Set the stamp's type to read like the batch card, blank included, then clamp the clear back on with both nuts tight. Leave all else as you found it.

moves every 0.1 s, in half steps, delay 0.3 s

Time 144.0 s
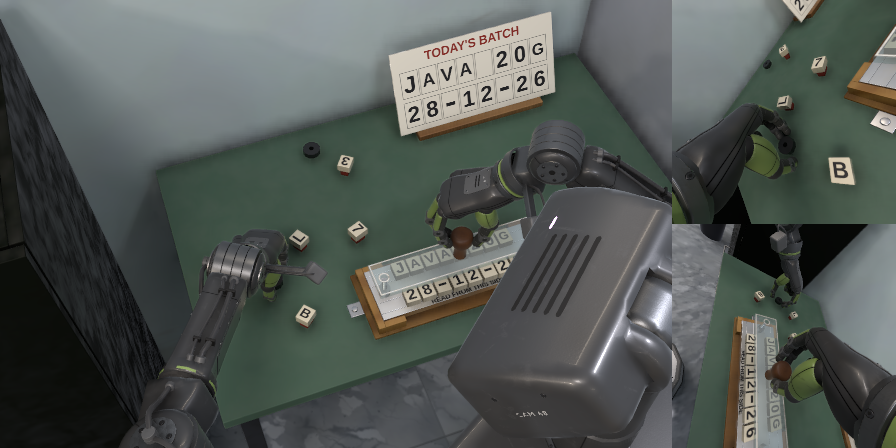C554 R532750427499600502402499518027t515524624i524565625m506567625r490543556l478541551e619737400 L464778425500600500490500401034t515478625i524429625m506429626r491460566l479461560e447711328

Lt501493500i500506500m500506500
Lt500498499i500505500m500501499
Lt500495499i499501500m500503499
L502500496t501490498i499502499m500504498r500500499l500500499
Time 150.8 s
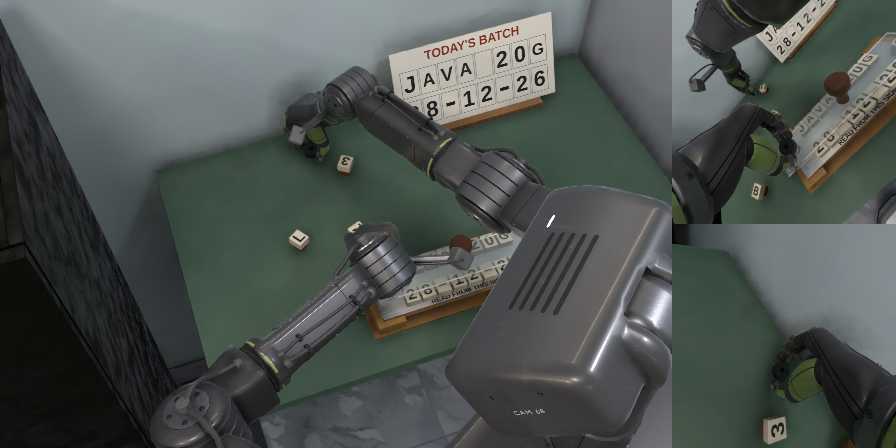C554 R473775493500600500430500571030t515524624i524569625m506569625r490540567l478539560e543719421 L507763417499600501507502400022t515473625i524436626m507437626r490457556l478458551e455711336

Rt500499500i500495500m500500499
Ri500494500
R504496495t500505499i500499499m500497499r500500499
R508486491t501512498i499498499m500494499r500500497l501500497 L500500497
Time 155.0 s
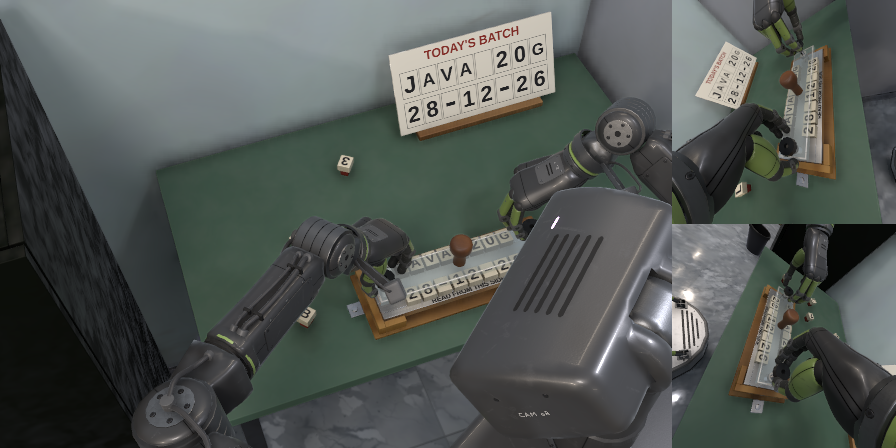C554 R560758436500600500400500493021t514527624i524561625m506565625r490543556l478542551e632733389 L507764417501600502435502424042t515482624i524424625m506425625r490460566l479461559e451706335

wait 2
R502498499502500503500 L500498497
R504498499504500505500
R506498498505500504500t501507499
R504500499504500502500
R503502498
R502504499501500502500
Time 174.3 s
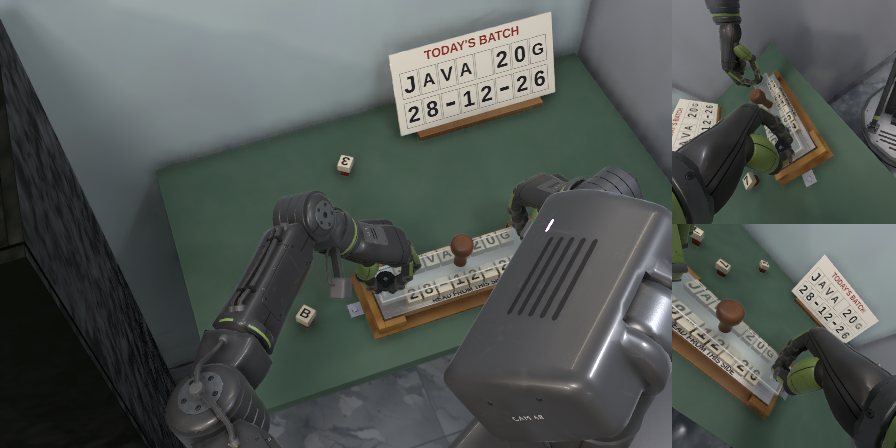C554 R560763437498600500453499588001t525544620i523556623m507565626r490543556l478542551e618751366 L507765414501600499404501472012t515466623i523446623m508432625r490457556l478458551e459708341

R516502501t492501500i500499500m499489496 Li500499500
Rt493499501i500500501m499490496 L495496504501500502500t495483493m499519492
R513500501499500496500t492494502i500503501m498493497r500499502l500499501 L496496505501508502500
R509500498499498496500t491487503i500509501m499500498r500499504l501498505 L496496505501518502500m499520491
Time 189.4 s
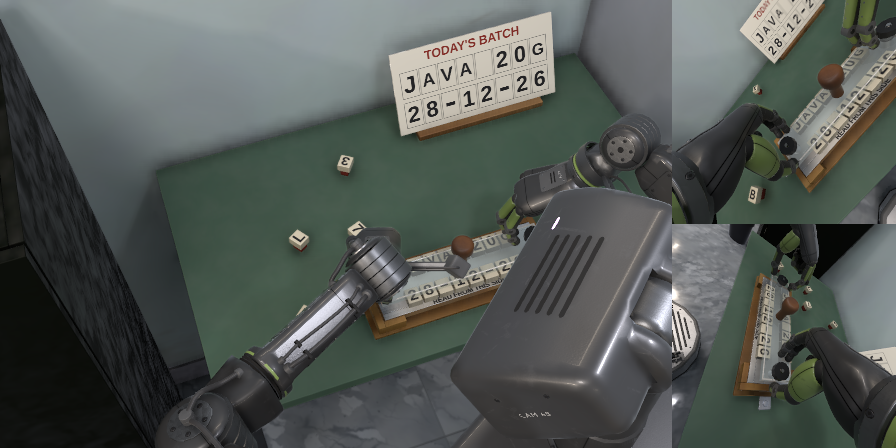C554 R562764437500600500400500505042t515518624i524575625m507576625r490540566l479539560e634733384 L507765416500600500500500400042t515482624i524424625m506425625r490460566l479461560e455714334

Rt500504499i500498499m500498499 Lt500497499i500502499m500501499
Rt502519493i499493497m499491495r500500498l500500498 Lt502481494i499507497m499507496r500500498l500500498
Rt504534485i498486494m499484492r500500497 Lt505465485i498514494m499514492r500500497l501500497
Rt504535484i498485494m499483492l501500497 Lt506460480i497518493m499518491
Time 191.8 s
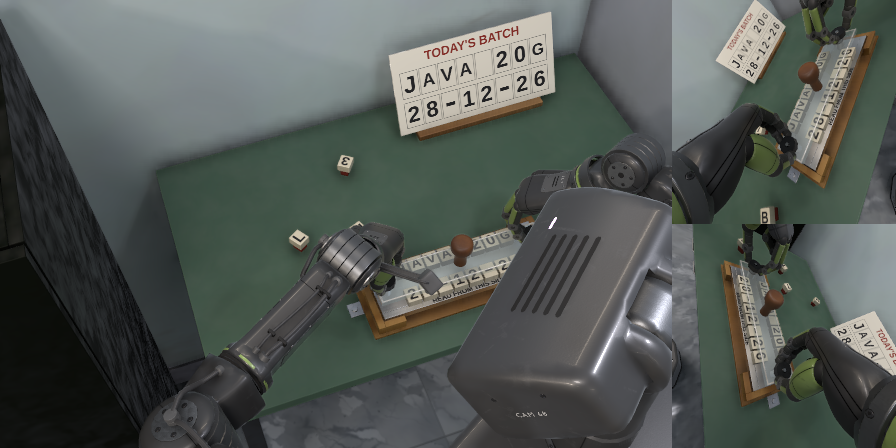C554 R562764436500600500409500542018t511530623i524560624m508567625r490543556l478542551e633738375 L507765417499600500463500407019t516470624i523434625m506438624r490457556l478458551e452710333

R509494508502512499500 Lt495469486i499520493
Rt514531487 L517494493499508498500t495467485i499522492m500511494
Lt494466484m500512494
R509496506
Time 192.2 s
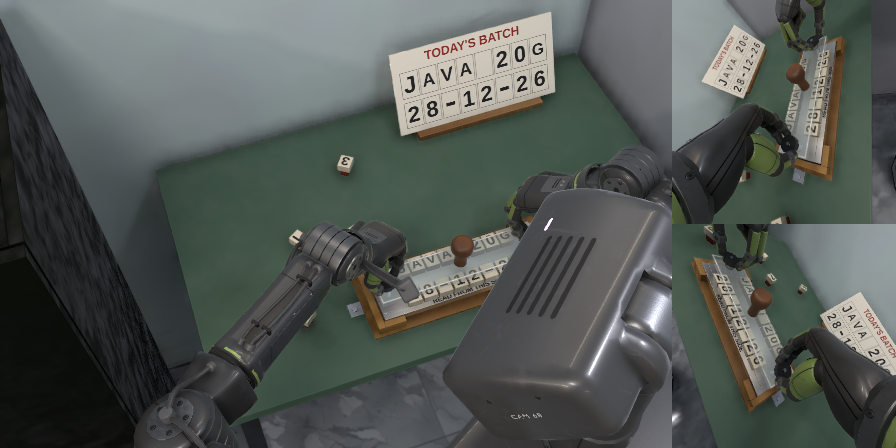C554 R562764436499600500418500558018t511530623i524560624m506568625r490543556l478542551e631740372 L506765416499600501444500417019t519470624i522433625m506439624r490457556l478458551e452710334

R509496506503506498500t514530487 Lm500511494
R510496507502512499500 Lt494467485i496520493
R510496507502520499500
R510496507503534498500 Lt494468486
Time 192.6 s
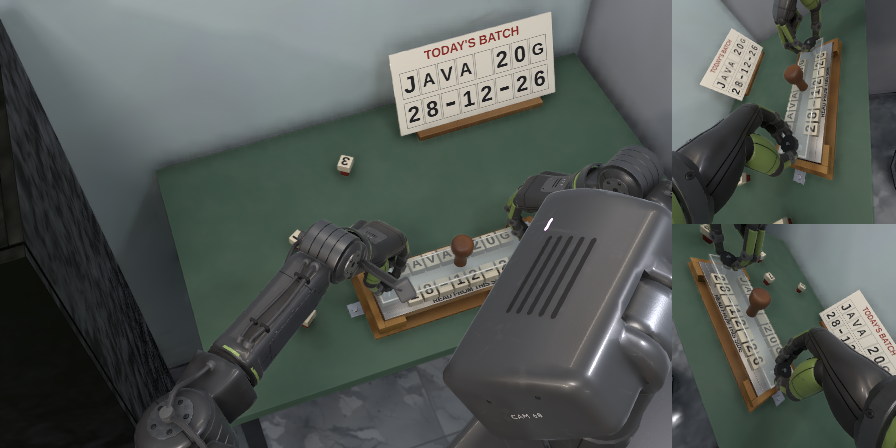C554 R562764436499600499419500558019t512530623i523560624m506568625r490543556l478542551e631740371 L506765416499600500443500418018t518470623i525434625m506439624r490457556l478458551e452710334

R512496506503546498500
R512494506502540499500 Lt493469486m501511495
R511496505502528499500t514533485i496485494m500477490
R515496507t502527488i497483494m500475489
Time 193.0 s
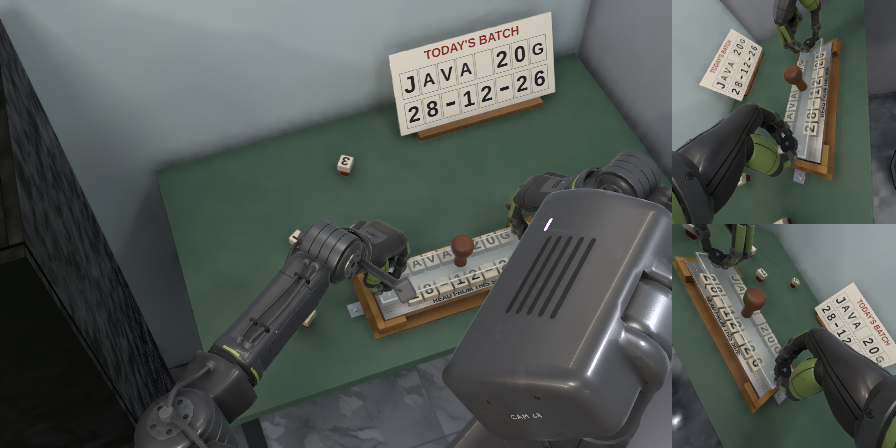C554 R562764437499600500430500571019t512531623i524562625m505567625r490543556l478542551e628743368 L506765416499600500443500418018t518470623i525434625m505439624r490457556l478458551e452710334

Rt495526488i497486495m501479492
Rt492511495
Rt491509496i498489496m505485494 Lt492470487i496519493m500510495
R518498504t493507498i498490496m502485494 Lt496477492i497515496m500508497
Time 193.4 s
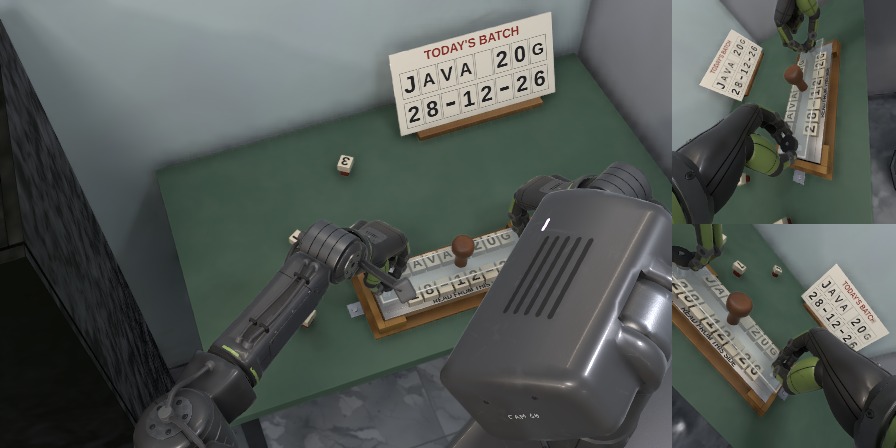C554 R561764437498600500441499581000t528550617i524557624m500562624r490543556l478542551e626745367 L506765416500600500443500418018t517470623i525434625m506439624r490457556l478458551e452709334

R512498499t492498501i499497498m501491496r500499502l500499501 L512498496t497492498i499505499m500503499
R505498494t491480506i500509501m500503499r500499504l501498505 L510498497t501501500i501499500m501499500
R501498492t489468507i502517501m501512500r500497507 L508496497t500502500i501497500m501496500
R500500490t488465507i501517501m501513500r500498507l501499506 L506496498t500503499i501494500m501494500
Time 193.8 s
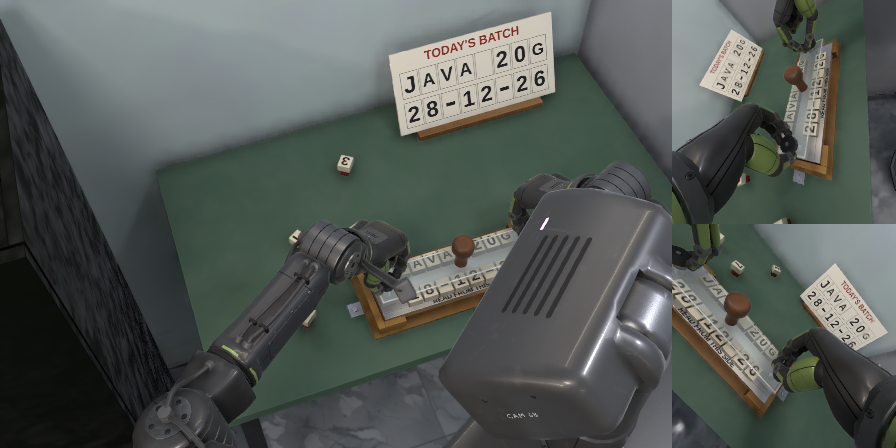C554 R561763437499600500442499581000t529550617i524557624m506563625r490543556l478542551e626745367 L507765416500600501443500418019t517470624i524433625m505439624r490457556l478458551e452709334

R501502492499500498500t486469503i499511500m501511500r500499505l500499504 Lt499510499i500490500m501487500r500500503l500502504
Rt493489500m500503500r500500502 Lt499510500i499493500r500501504l500501503
R498498501t498500500r500500502l500500502 Lt498507500m500493500r500502507l501502505
R501498502t501505500 Lt499501500m500498500r500501504l500500503
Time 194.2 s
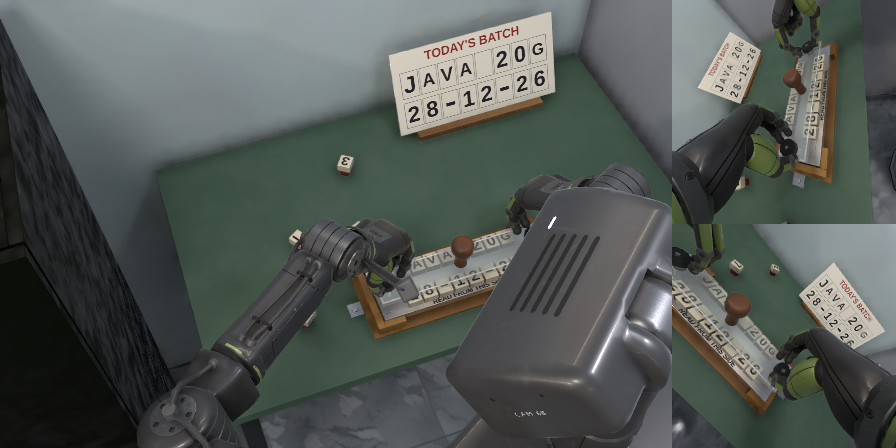C554 R562763436499600500443499582040t518520624i525575625m506576625r490540564l479539557e626746367 L508765416500600500441500419030t517477624i525429625m506433625r490457556l478458551e452710334

R503496500m500499500 L498496497t499499500r500499504l500500503
R504496499t501502500 Lr500500502l500500502
R504496499 Lr500500502
hold
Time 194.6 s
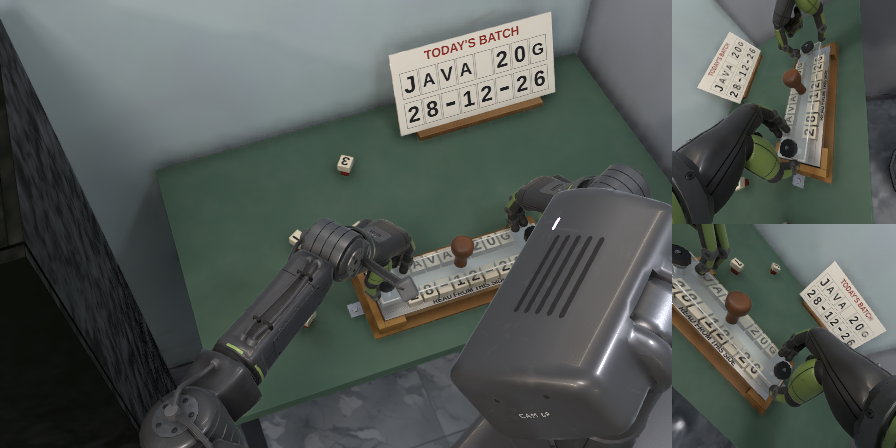C554 R561764436500600500443500582046t514515624i523577625m506577625r490540566l478539560e625746368 L508765416500600500441500419045t515484624i524424625m506424625r490459562l478460556e452710334

Lr500501501l501500501
Lr500501501
Lr500501501
R500498497 Ll500501501
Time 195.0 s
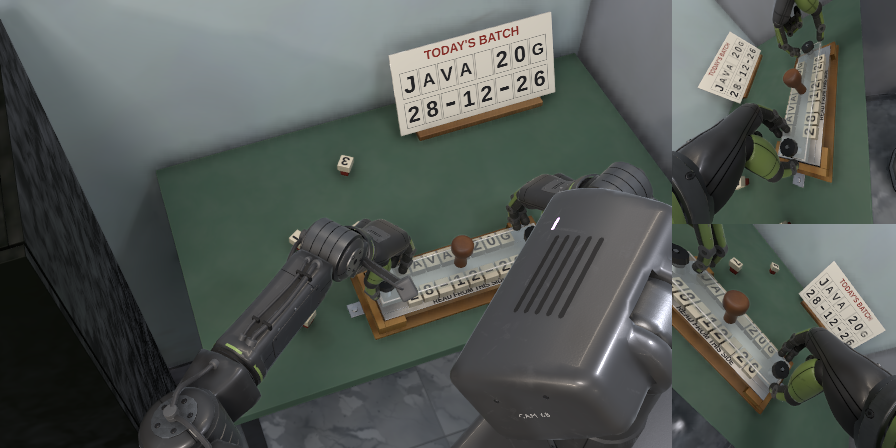C554 R562763436500600500443500582044t515517624i523577625m506576625r490540566l478539560e626746368 L508765416500600500441500419044t515483624i524424625m506424625r490459565l479460558e452710334

Rt500495500i500504500m500505500 Lt500504500i499495500m500495500
R500498497500498500500 L500498497500496500500
R500498497500494500500 L500498497500494500500
R499496498500494500500 L500496497500494500500
R499496498500494500500 L499496498500494500500
R500494497500492500500 L499496498500494500500
R500492497500492500500 L500494497500494500500
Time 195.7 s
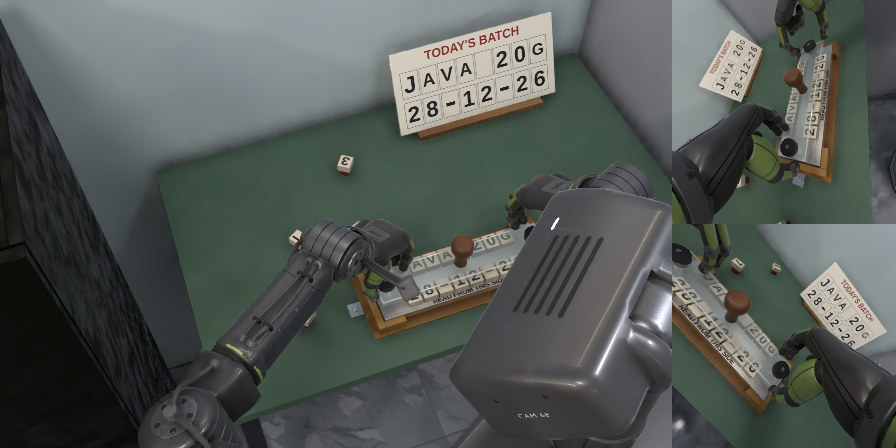C554 R562763436500600500440500580053t515513624i524580625m506581625r490540566l478539560e626745368 L508765416500600500444500417053t515487624i523419625m506419625r490460566l478461560e452710334

R502486499500494500500 L501486494500494500500
R504478499500494500500 L500476493500494500500
R516456498500494500500 L501456482500492500500
R532434499502494499500 L504434465500492500500e473466487
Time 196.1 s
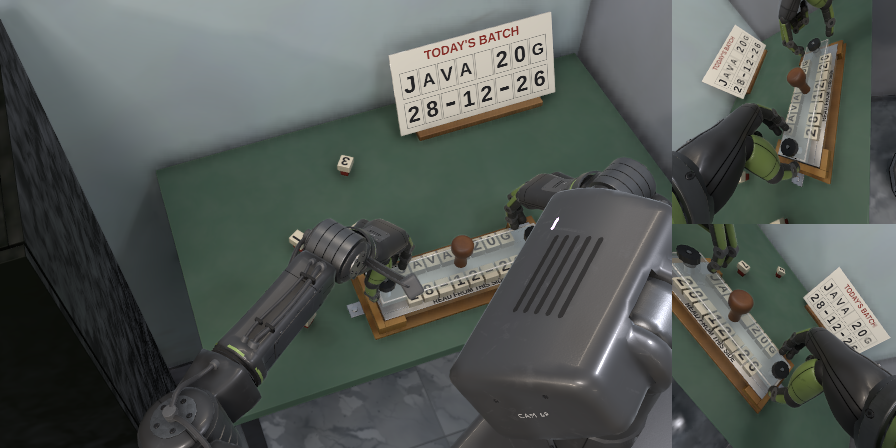C554 R562762436500600500436500577053t515513624i524581625m506581625r490540566l478539560e628744370 L507764416500600500448500415053t515487624i523419625m506419625r490460566l478461560e451709334

R553422498500494500500 L503424443500494500500e465460479
R566426499500494500500 L504426428500494500500e461464471
R553448498500494500500 L503448440500494500500e473478477
R536470498500494500500 L502470462500494500500e485486486
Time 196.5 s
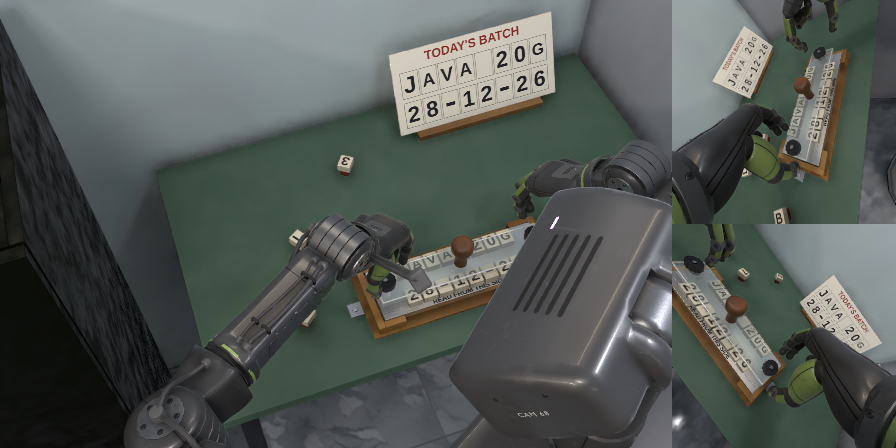C554 R567752437500600500433500574053t515513624i524581625m506581625r490540566l478539560e632739373 L508753411500600500453500412053t515487624i523419625m506419625r490460566l478461560e446703331

R517486500500496500500 L500488483
L498496494
hold
hold
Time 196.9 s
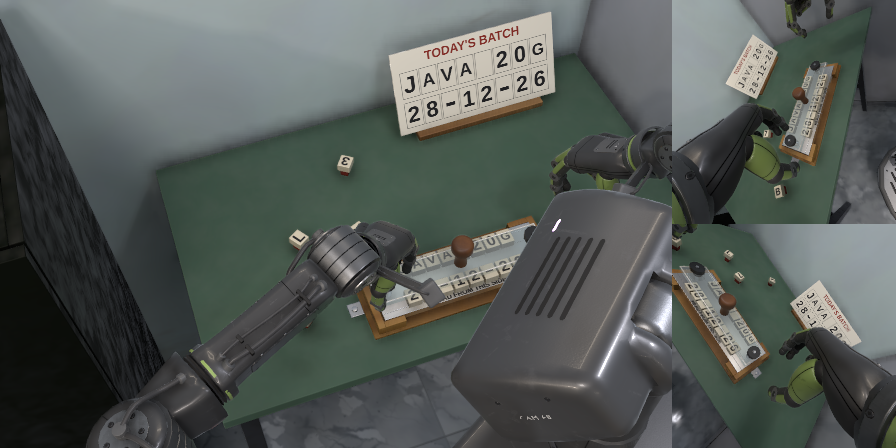C554 R577742437500600501430499571053t515513624i524581625m506581625r490540566l478539560e635736373 L508744401500600501456500410053t515487624i523419625m506419625r490460566l478461560e442700327

hold
hold
hold
hold
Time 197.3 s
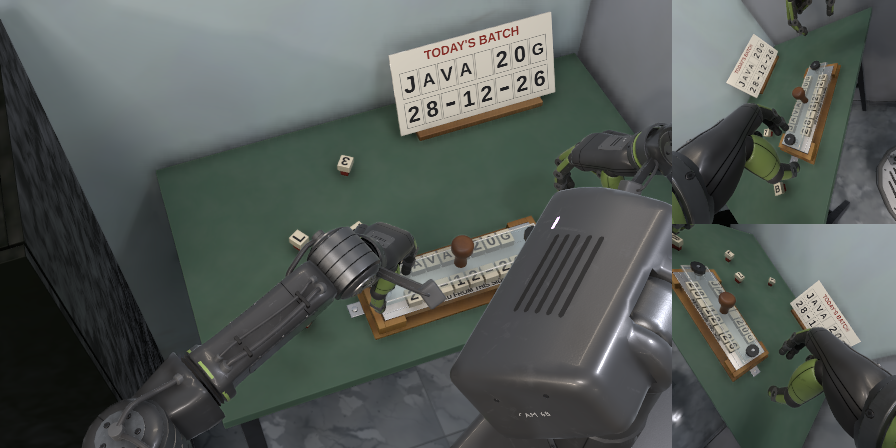C554 R578742437500600500429500571053t515513624i524581625m506581625r490540566l478539560e635736373 L508743400500600500457500410053t515487624i523419625m506419625r490460566l478461560e441699326

hold
hold
hold
hold
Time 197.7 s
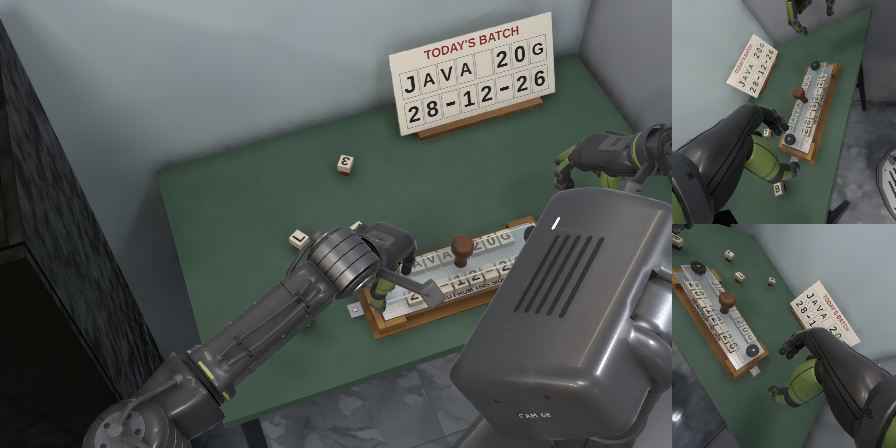C554 R578742437500600500429500571053t515513624i524581625m506581625r490540566l478539560e635736373 L508743400500600500457500410053t515487624i523419625m506419625r490460566l478461560e441699326

hold
hold
hold
hold
